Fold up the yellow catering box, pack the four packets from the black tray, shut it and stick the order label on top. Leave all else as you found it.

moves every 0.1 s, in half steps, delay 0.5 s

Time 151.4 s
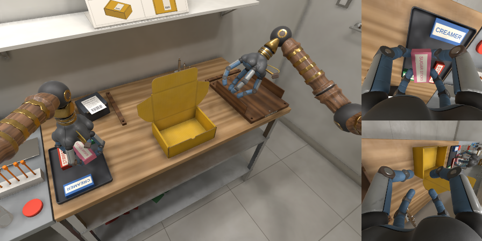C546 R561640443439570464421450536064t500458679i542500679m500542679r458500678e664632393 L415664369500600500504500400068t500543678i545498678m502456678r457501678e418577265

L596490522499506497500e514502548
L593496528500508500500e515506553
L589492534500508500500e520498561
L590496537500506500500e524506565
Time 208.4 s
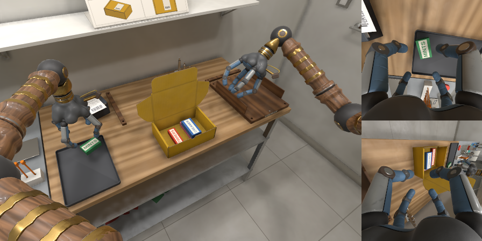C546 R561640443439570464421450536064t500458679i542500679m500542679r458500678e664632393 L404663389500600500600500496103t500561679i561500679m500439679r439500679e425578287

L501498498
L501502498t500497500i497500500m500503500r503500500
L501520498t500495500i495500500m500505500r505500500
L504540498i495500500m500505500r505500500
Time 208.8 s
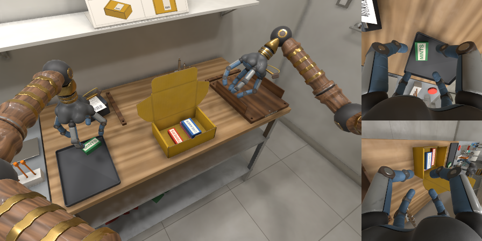C546 R561640443439570464421450536064t500458679i542500679m500542679r458500678e664632393 L407663389500600500599500514103t500561679i561500679m500439679r439500679e425578286

L504552498t500495500i495500500m500505500r505500500
L502550497t500495500i495500500m500505500r505500500e510528515
L501548498t500495500i495500500m500505500r505500500e511524513
L501540498502498501500t500495500i495500500m500505500r505500500
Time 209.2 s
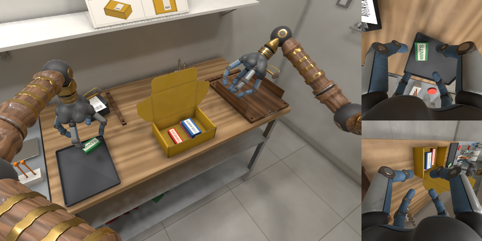C546 R561640443439570464421450536064t500458679i542500679m500542679r458500678e664632393 L407664389500600500599500514100t500560679i560500679m500440679r440500679e425579287

L498528499t500495500i495500500m500505500r505500500
L498514499t500495500i495500500m500505500r505500500
L500512500t500495500i495500500m500505500r505500500
L501514498t500495500i495500500m500505500r505500500
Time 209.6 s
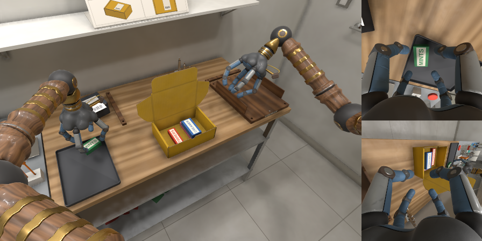C546 R561640443439570464421450536064t500458679i542500679m500542679r458500678e664632393 L407675389500600499599500514088t500553679i554500679m500446679r446500679e426585288

Lt500495500i495500500m500505500r505500500
L500506496t500499500i499501500m500502499r502500499
L500494496t500496498i493501498m500507497r507500497
L500476496t500495498i491501498m500509497r509499497
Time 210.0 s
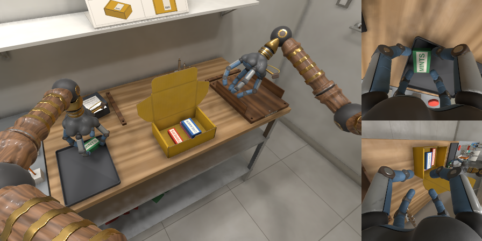C546 R561640443439570464421450536064t500458679i542500679m500542679r458500678e664632393 L407680390500600500599500515076t500547679i548500679m500452679r452500679e427588289

L499444497498500499500t500493497i489501497m499511497r510499497e500470512
L501420498t500492498i488501497m498511497r510499498e498458508
L502442497t500491497m498511496r510498497
L502480497i488502496m498512496r511498496
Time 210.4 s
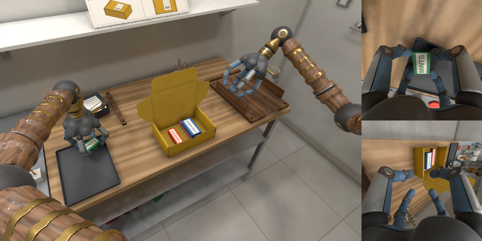C546 R562640443439570464421450536064t500458679i542500679m500542679r458500678e664632393 L407681390499600501599500515071t500545679i547499678m500454679r454500679e427588288

Li488503496r511497496
Li488504496
hold
hold
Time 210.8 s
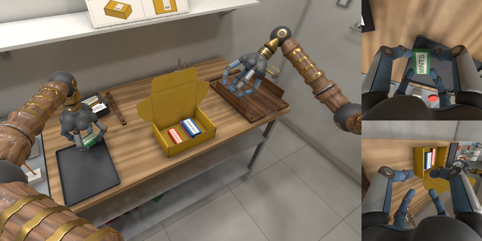C546 R561640443439570464421450536064t500458679i542500679m500542679r458500678e664632393 L407669390500600500599500515066t500543678i544498678m501457678r457501678e425581287

L532466489500516500500i488504496m496511497
L564440482500530500500
L577446476500534500500e490470482
L579470473500534500500i488505496r511496497e492482479
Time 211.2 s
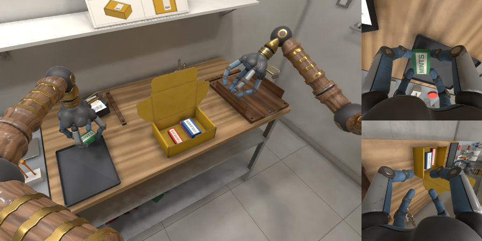C546 R561640443439570464421450536064t500458679i542500679m500542679r458500678e664632393 L407669390500600500599500515066t500543678i544498678m501457678r457501678e426581287

L580484471500534500500e493492480
L582492468499534497500e494496483
L582496468499536497500e496498491
L578494470498536499500i488506496m495511496r511495496
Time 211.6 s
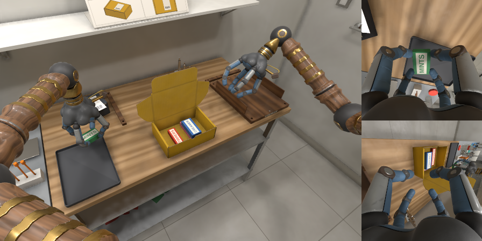C546 R561640443439570464421450536064t500458679i542500679m500542679r458500678e664632393 L418660387499600500600501497066t500543678i544498678m501457678r457501678e423576282

L576492478498534499500
L570494488498534499500
L562496502498534499500
L555496514499534497500e512496535
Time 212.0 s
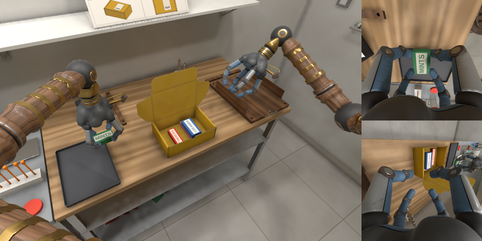C546 R561640443439570464421450536064t500458679i542500679m500542679r458500678e664632393 L435658380499600501596501471066t500543678i544499678m501457678r457501678e421574277

L551496519499534497500i488507496
L552496519500534500500
L551496519500534500500
L551496519500534500500i488507496m494511497r510494497
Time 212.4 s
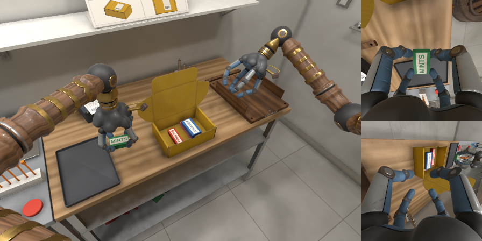C546 R561640443439570464421450536064t500458679i542500679m500542679r458500678e664632393 L449657378499600500586501450066t500543678i544499678m501457678r457501678e422574278

L549496520500534500500
L548496521501534498500e519498542
L547496523501534498500
L547498523500534500500
